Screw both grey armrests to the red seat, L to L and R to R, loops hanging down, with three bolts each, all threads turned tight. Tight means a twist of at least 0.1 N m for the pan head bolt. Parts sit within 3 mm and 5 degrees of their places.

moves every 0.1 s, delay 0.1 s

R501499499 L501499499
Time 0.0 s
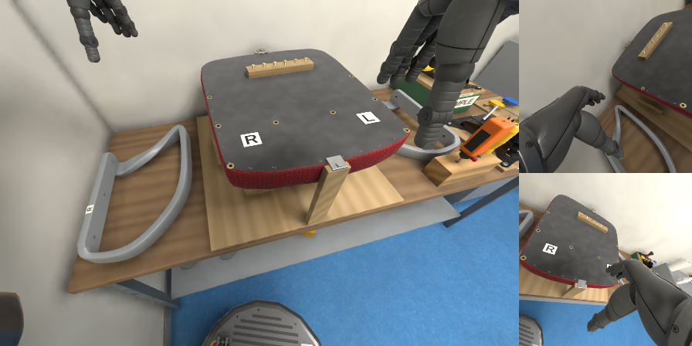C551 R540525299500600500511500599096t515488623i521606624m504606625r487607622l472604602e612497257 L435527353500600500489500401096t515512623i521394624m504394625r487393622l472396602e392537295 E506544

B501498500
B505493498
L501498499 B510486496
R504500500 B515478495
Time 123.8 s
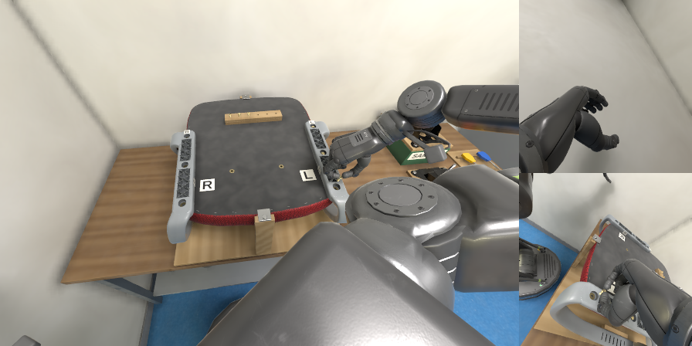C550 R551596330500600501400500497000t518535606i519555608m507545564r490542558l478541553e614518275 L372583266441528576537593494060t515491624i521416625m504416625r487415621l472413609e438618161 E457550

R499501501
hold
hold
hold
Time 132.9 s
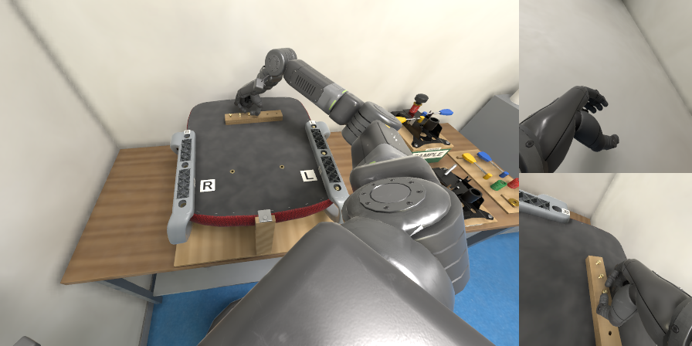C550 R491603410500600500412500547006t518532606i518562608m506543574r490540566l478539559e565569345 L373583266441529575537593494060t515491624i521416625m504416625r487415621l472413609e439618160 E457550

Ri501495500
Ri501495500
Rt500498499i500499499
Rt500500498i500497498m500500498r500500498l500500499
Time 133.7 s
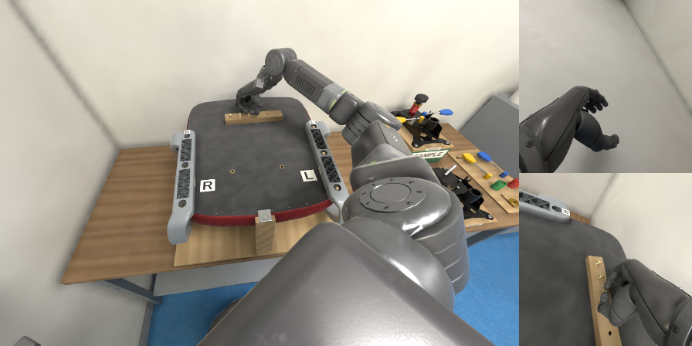C550 R491603410500600500412500547000t518535606i519556608m507544571r490540564l479539557e565569345 L373583266441529575537593494060t515491624i521416625m504416625r487415621l472413609e439618160 E457550

Rt501504498i501496498m500500497l500500498
R500498500m500500497r500500497l500501498
R500494500m500500497l501501498
R499487499
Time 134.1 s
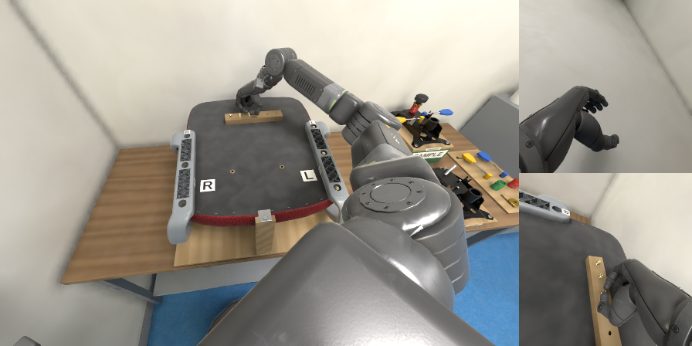C550 R491603410500600500412500547000t518534606i519556608m507544568r490540561l479540554e565568345 L373583266441529575537593494060t515491624i521416625m504416625r487415621l472413609e439618160 E457550

R498480499t500504498m500501498r500501498l500501498
R492478495
R480482488
R468488481500496500500r500501499e486498505
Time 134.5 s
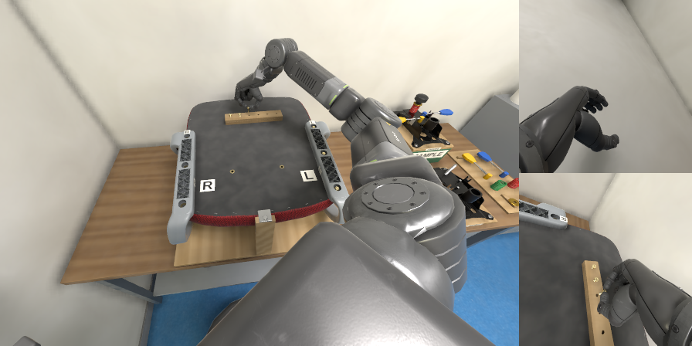C550 R490596409500600500412500547001t518535606i519556608m507544565r490541558l479541552e564567346 L373583266441529575537593494060t515491624i521416625m504416625r487415621l472413609e439618160 E457550

R460493477500489500500
R458496476500483500500
R457499475500480500500
R458499475500479500500
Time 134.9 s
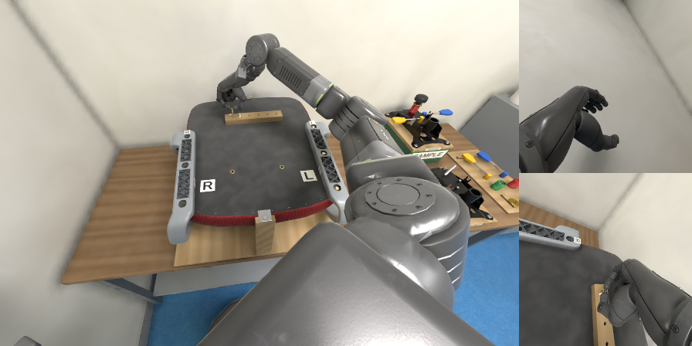C550 R475593401500600500406500534001t518535606i519556608m507545565r490542557l478541552e556567348 L373583266441529575537593494060t515491624i521416625m504416625r487415621l472413609e439618160 E457550

R459499476500479500500
R459499476500478500500
R459499476500478500500
R460501476500480501500
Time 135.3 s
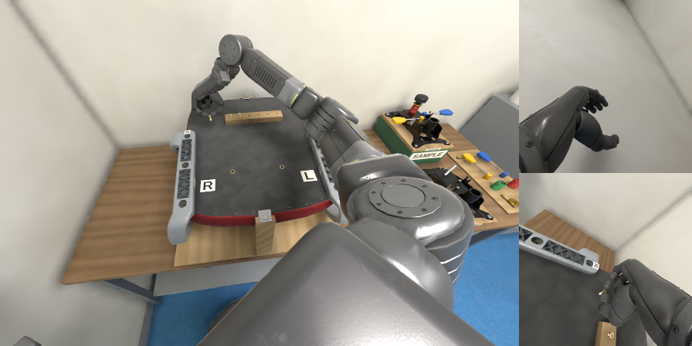C550 R458593390500600500400500503001t518535606i519556608m507545565r490542557l478541552e541568350 L373583266441529575537593494060t515491624i521416625m504416625r487415621l472413609e439618160 E457550

R462504477500482501500
R471507483500487500500
R483509490
R494508495
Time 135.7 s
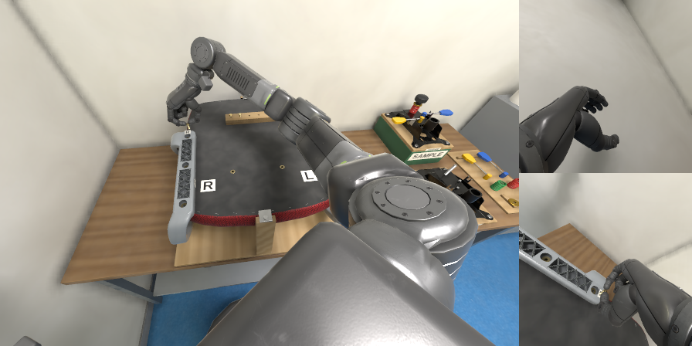C550 R443595382500600500403500477001t518535606i519556608m507545565r490542557l478541552e526568349 L373584266441529575537593494060t515491624i521416625m504416625r487415621l472413609e440618160 E457550

R499504498500500501500
hold
hold
hold
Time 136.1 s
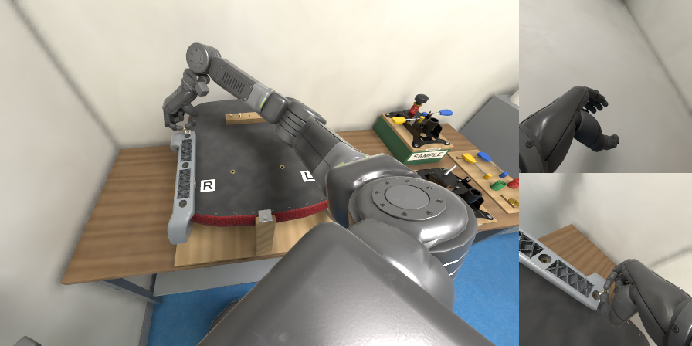C550 R441597380499600500403499476001t518535606i519556608m507545565r490542557l478541552e525570349 L373584266441529575537593494060t515491624i521416625m504416625r487415621l472413609e439618160 E457550

hold
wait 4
R502499500
hold
hold
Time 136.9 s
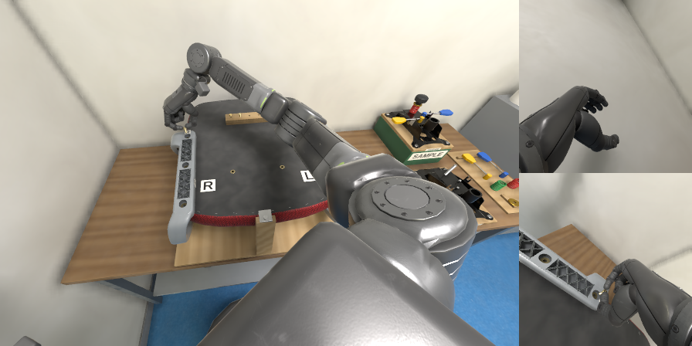C550 R441597381499600500403499476001t518535606i519556608m507545565r490542557l478541552e525570349 L373584266441529575537593494060t515491624i521416625m504416625r487415621l472413609e440618160 E457550

hold
R500504499
R500509499
R501511499
R501509499
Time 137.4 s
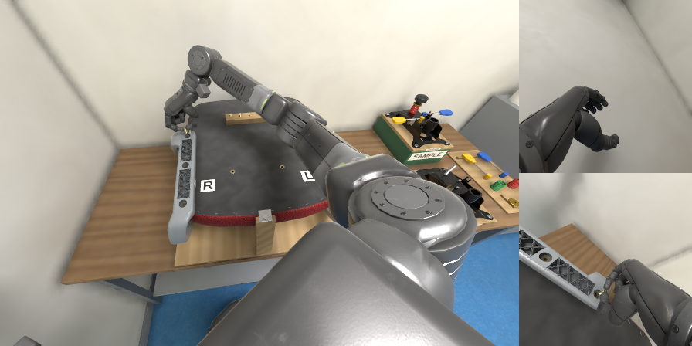C550 R441599381499600500403499476001t518535606i519556608m507545565r490542557l478541552e526571349 L373584266441529575537593494060t515491624i521416625m504416625r487415621l472413609e440618160 E457550

hold
hold
R500499499
hold
hold
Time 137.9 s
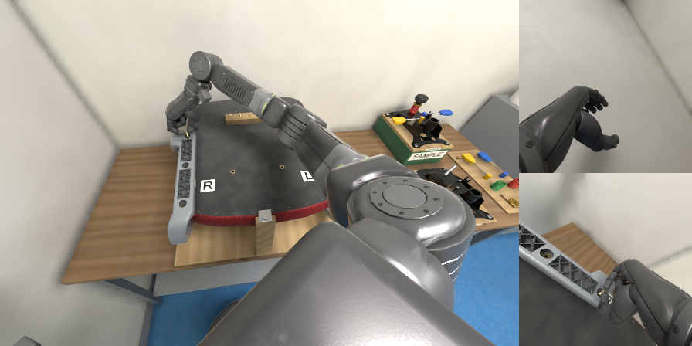C550 R441602380499600500403499476001t518535606i519556608m507545565r490542557l478541552e526572348 L373584266441529575537593494060t515491624i521416625m504416625r487415621l472413609e440618160 E457550

R500500500
R500501500
R500503500
R500504499
R500505499
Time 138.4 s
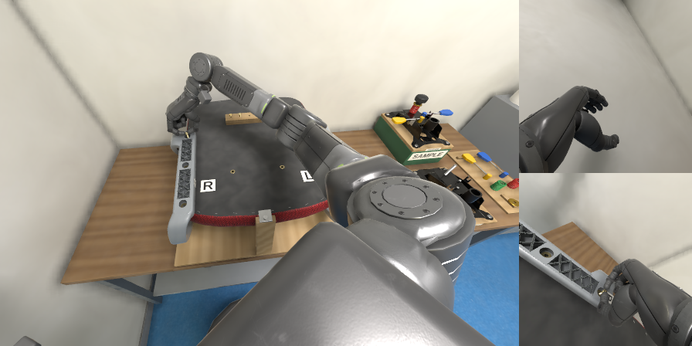C550 R441603381499600500403499476001t518535606i519556608m507545565r490542557l478541552e526572348 L373584266441529575537593494060t515491624i521416625m504416625r487415621l472413609e440618160 E457550

R500504499
hold
hold
R501499500
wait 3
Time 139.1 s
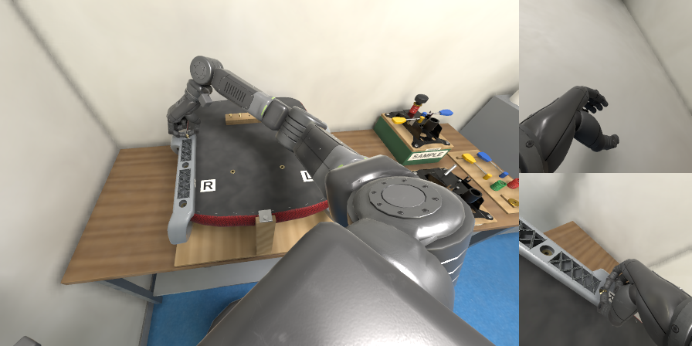C550 R441605381499600500403499476001t518535606i519556608m507545565r490542557l478541552e526573348 L373584266441529575537593494060t515491624i521416625m504416625r487415621l472413609e440618160 E457550

hold
hold
R500499499
R499499499
Re500496502
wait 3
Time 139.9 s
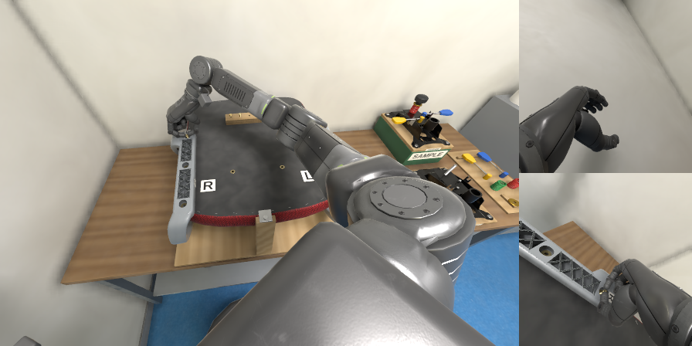C550 R441605380499600500403499476001t518535606i519556608m507545565r490542557l478541552e526572348 L373584266441529575537593494060t515491624i521416625m504416625r487415621l472413609e440618160 E457550

Rt500502500i500498499
Rt500501500i500499500
Rt500499500i500501500
Rt500498500i500502500
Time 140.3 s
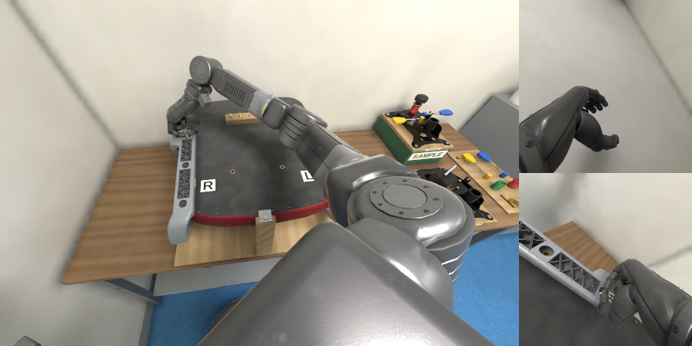C550 R441605380499600500403499476001t518535606i519556608m507545565r490542557l478541552e526572348 L373584266441529575537593494060t515491624i521416625m504416625r487415621l472413609e440618160 E457550

Rt500497500i500503500
Rt500497500i499506500m500499503r500500502l500499502
Rt500499500m500500506r500500504l500499503
Rm500500506r500499503
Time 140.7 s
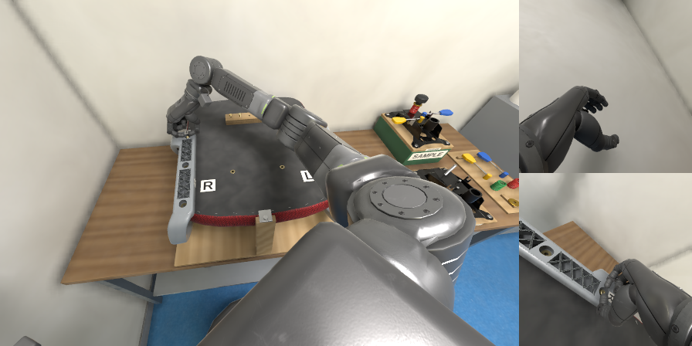C550 R441605380499600500403499476006t518532606i518560608m507544566r490542558l478541553e526572348 L373584266441529575537593494060t515491624i521416625m504416625r487415621l472413609e440618160 E457550

Rm500500506l501498503
Rr500500502l501498503
Rr500500502
Rl500500502
R500494499r500500502
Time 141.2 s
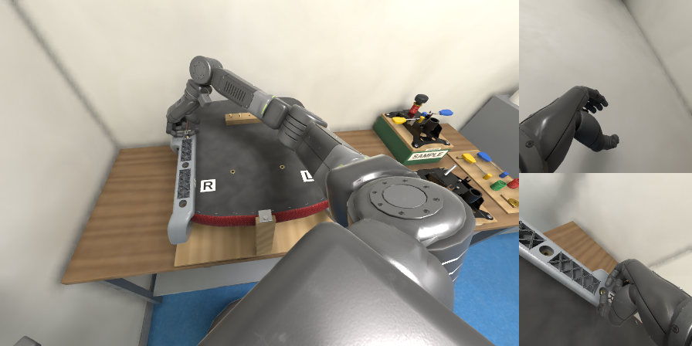C550 R441605380499600500403499476006t518532606i518562608m507544573r490541562l479538557e526572348 L373584266441529575537593494060t515491624i521416625m504416625r487415621l472413609e440618160 E457550

R500486499r500500502
R505479502501502499500l500500501
R513474508500506499500r500500502l500500501
R523478515500511500500
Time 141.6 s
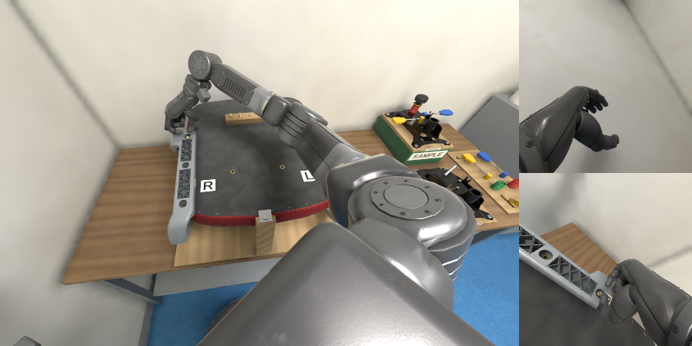C550 R441600381500600500403500477006t518532606i518562608m507544573r490541564l479539558e527570349 L373584266441529575537593494060t515491624i521416625m504416625r487415621l472413609e440618160 E457550

R532487520500515500500m500500501r500499501
R537495523500518500500
R538498525500518500500
R537498525500518500500
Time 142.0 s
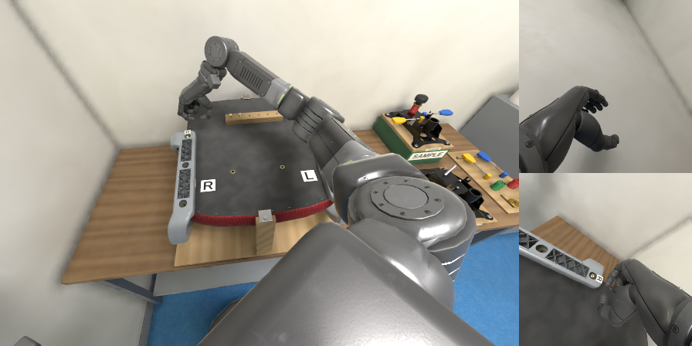C550 R453594389500600500400500497006t518532606i518562608m507544574r490540566l478539559e537569350 L373584266441529576537593494060t515491624i521416625m504416625r487415621l472413609e440618160 E457550

R537498525500519500500
R537498524500519500500
R537498524500518500500
R536500524500517499500
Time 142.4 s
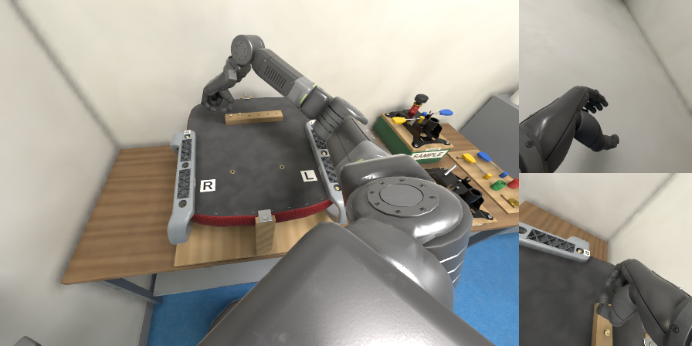C550 R469594399500600500403500524006t518532606i518562608m507544574r490540566l478539559e550568349 L373583266441529575537593494060t515491624i521416625m504416625r487415621l472413609e439618160 E457550

R532504521500516499500e521495497
R523508515500512500500
R512511507500506500500
R502510501
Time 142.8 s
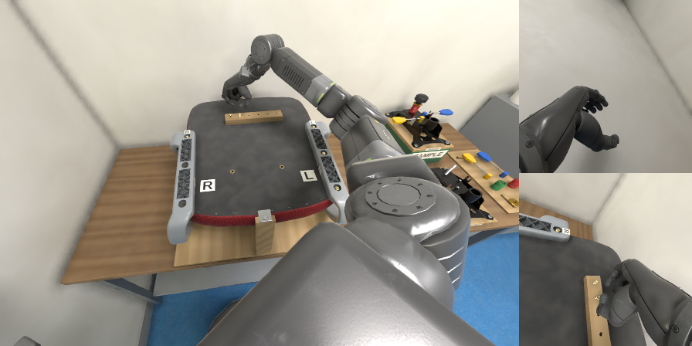C550 R483595408500600500411500545006t518532606i518562608m507544574r490540566l478539559e559566348 L373583266441529575537593494060t515491624i521416625m504416625r487415621l472413609e439618160 E457550

hold
hold
hold
hold
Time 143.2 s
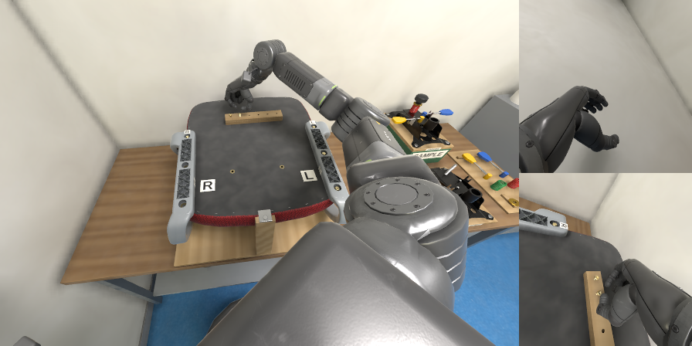C550 R483598409500600500412500547006t518532606i518562608m507544574r490540566l478539559e559567347 L373583266441529575537593494060t515491624i521416625m504416625r487415621l472413609e439618160 E457550

hold
hold
R498499499
hold
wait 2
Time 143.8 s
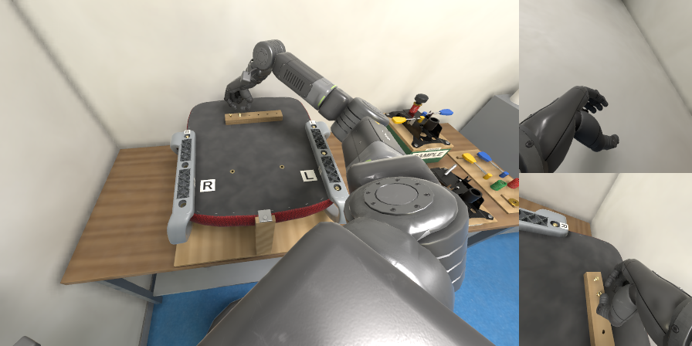C550 R483598409500600500411500546006t518532606i518562608m507544574r490540566l478539559e559567348 L373583266441529575537593494060t515491624i521416625m504416625r487415621l472413609e439618160 E457550

R499499499e502497500
Re505490501
Re506486502
Re506485502
Re506485501
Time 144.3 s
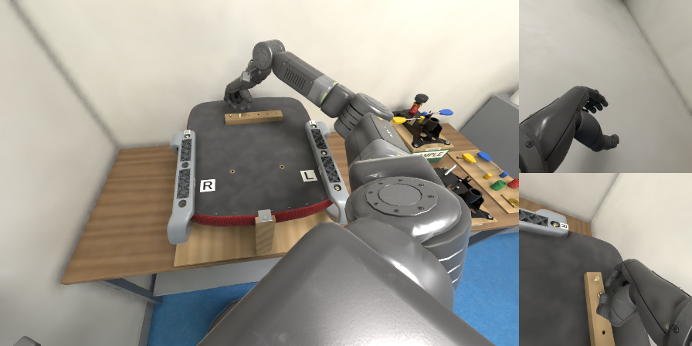C550 R483598409500600500411500546006t518532606i518562608m507544574r490540566l478539559e561564348 L373583266441529575537593494060t515491624i521416625m504416625r487415621l472413609e439618160 E457550

Re505486501
hold
hold
hold
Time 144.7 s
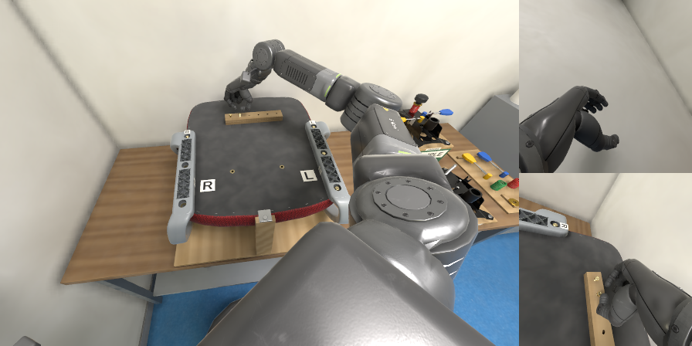C550 R483598409500600500411500546006t518532606i518562608m507544574r490540566l478539559e562559349 L373583266441529575537593494060t515491624i521416625m504416625r487415621l472413609e439618160 E457550

R500504499
R501510499501501500500
R500511499
R500508499
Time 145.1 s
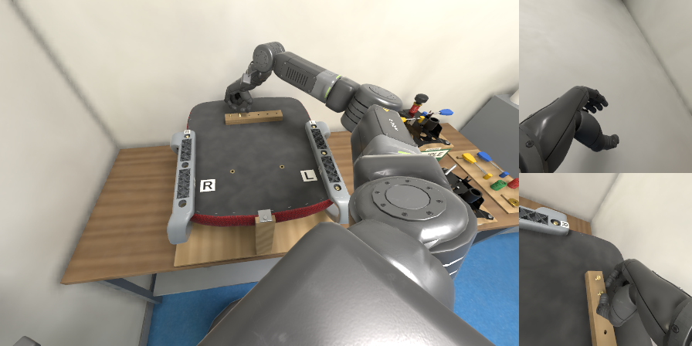C550 R483600409500600500412500547006t518532606i518562608m507544574r490540566l478539559e563560348 L373583266441529575537593494060t515491624i521416625m504416625r487415621l472413609e439618160 E457550

R499505499
hold
hold
hold
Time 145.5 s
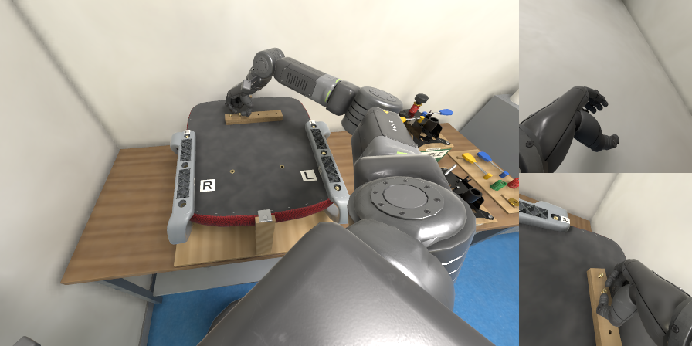C550 R483603409500600500412500547006t518532606i518562608m507544574r490540566l478539559e563561348 L373583266441529575537593494060t515491624i521416625m504416625r487415621l472413609e439618160 E457550

R499498500
R499498500499499500500
hold
hold
hold
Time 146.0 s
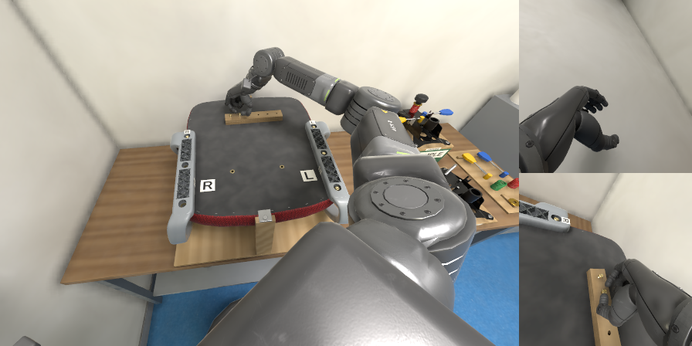C550 R483603409500600500411500546006t518532606i518562608m507544574r490540566l478539559e563561348 L373583266441529575537593494060t515491624i521416625m504416625r487415621l472413609e439618160 E457550

Rt500505500i501495500
hold
Ri501495500
Ri500495500
Rt500498500i500497500
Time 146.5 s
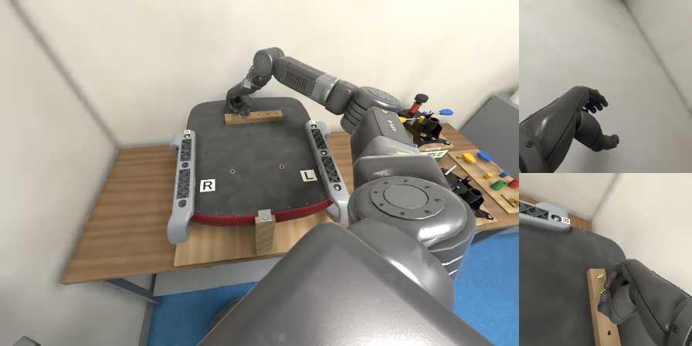C550 R483603409500600500411500546000t518536606i519558608m507544574r490540566l478539559e562561348 L373583266441529575537593494060t515491624i521416625m504416625r487415621l472413609e439618160 E457550

Rt500499499i500498498m500500499
Rt500501498i500498498m500500497r500500497l501501498
Ri500498498
Rt501504499i501496499m500500497r500500497l501501497
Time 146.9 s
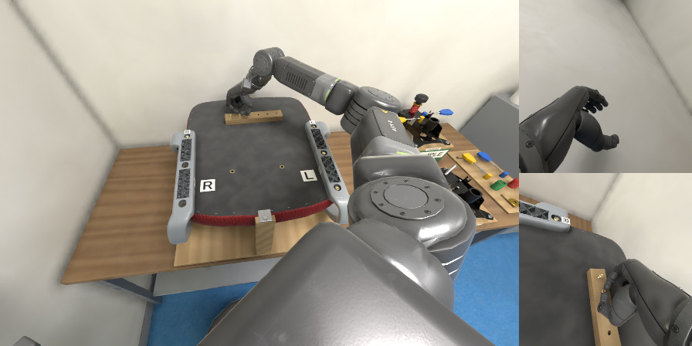C550 R483603409500600500411500546000t517535606i519556607m507544572r490540564l479539558e562561348 L373583266441529575537593494060t515491624i521416625m504416625r487415621l472413609e439618160 E457550

Rm500500497r500500497
Rm500500497l500500498
R499499499t500504498m500500497r500500497l500500498
Rm500500497r500500497l500500498
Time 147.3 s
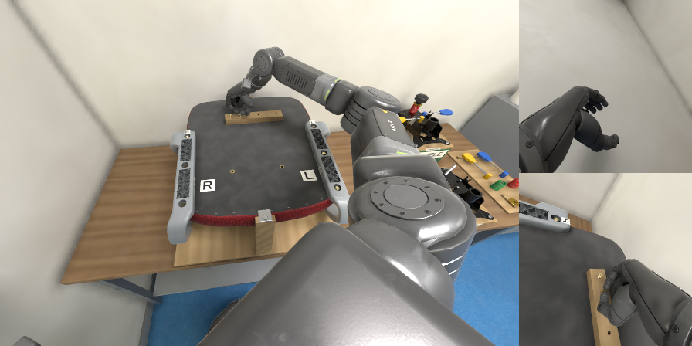C550 R483603409500600500411500546000t518535606i519555608m507544569r491540561l479540555e562561348 L373583266441529575537593494060t515491624i521416625m504416625r487415621l472413609e439618160 E457550

R499497499
R499494499m500500497r499501498l500501498
R499487500
R500481500
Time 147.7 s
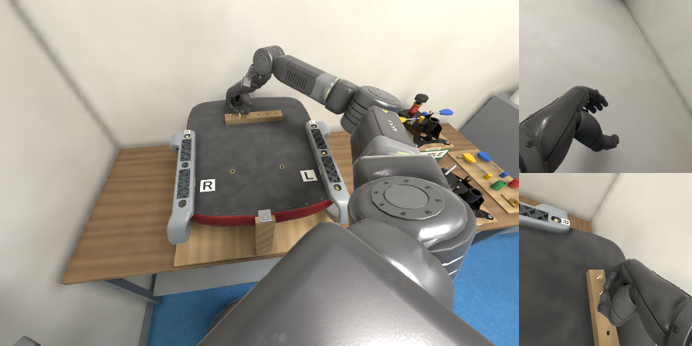C550 R483601409500600500411500546000t518535606i519555608m507544566r490540558l479540553e562560348 L373583266441529575537593494060t515491624i521416625m504416625r487415621l472413609e439618160 E457550

R496480493m500501499r500502499
R489482482
R482487471500497500500
R478492463500493500500e502497500
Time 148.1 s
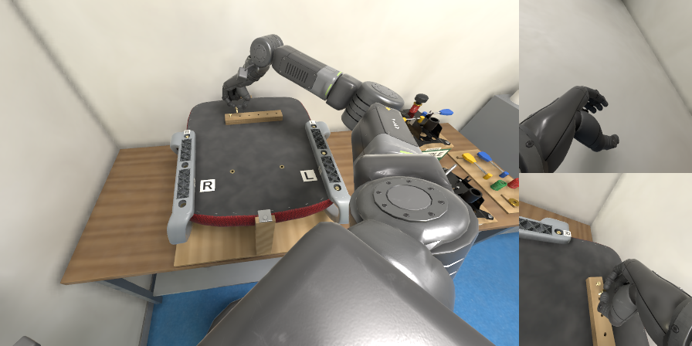C550 R480594404500600500411500546000t518535606i519555608m507545564r490542557l478541552e563558348 L373583266441529575537593494060t515491624i521416625m504416625r487415621l472413609e439618160 E457550

R475497459500488500500e500498500
R473498456500483500500
R472499455500481500500
R472500455500480500500
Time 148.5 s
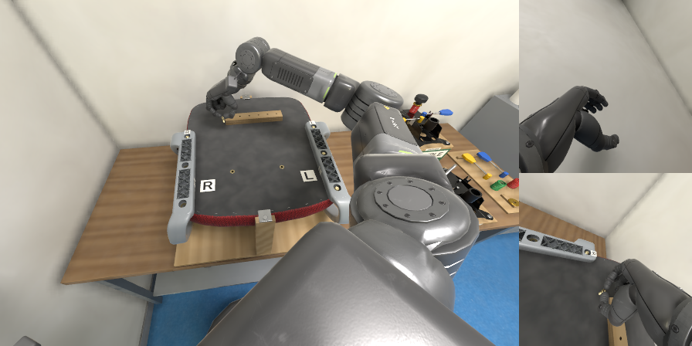C550 R470593387500600500404500528000t518535606i519555608m507545564r490542557l478541552e562558349 L373583266441529575537593494060t515491624i521416625m504416625r487415621l472413609e439618160 E457550

R472499455500481500500
R473499455499481500500
R473499456499481500500
R473499456500481500500
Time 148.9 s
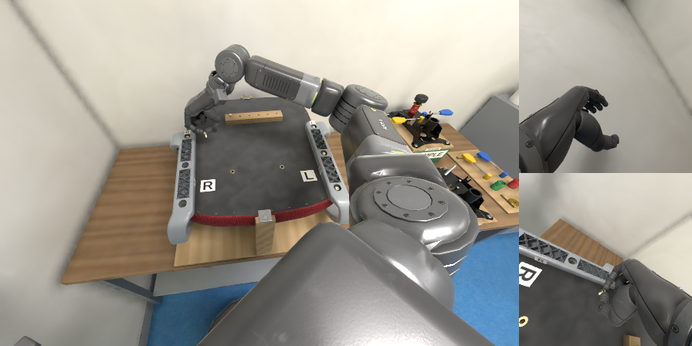C550 R458593368500600500400500500000t518535606i519555608m507545564r490542557l478541552e556561350 L373583266441529575537593494060t515491624i521416625m504416625r487415621l472413609e439618160 E457550

R474501457500482500500e477503503
R476505461500484501500e479504502
R482508471500489501500
R490510483499495500500
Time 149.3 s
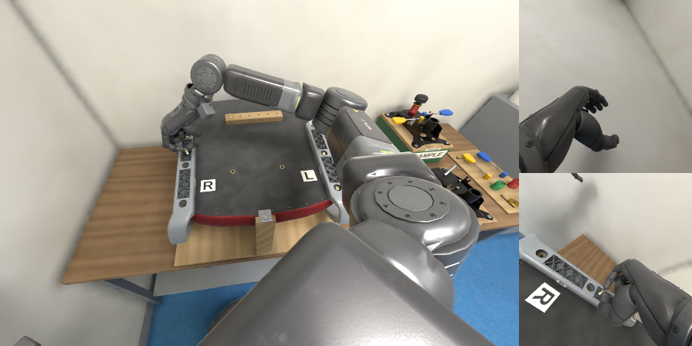C550 R448594351500600501403500475000t518535606i519555608m507545564r490542557l478541552e547562351 L373584266441529575537593494060t515491624i521416625m504416625r487415621l472413609e440618160 E457550

R497508493
hold
hold
R500499500
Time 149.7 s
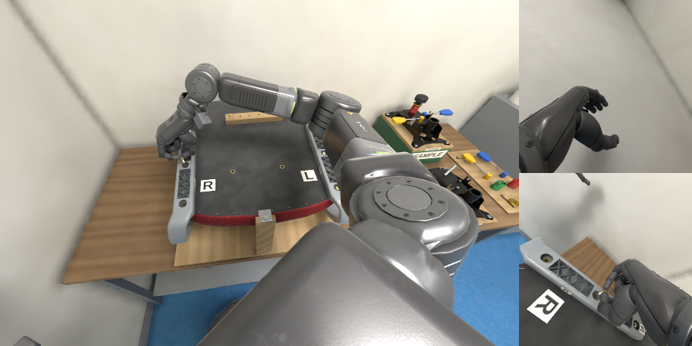C550 R446597348500600500404500473000t518535606i519555608m507545564r490542557l478541552e544564351 L373583266441529575537593494060t515491624i521416625m504416625r487415621l472413609e439618160 E457550

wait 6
R500500501
hold
hold
hold
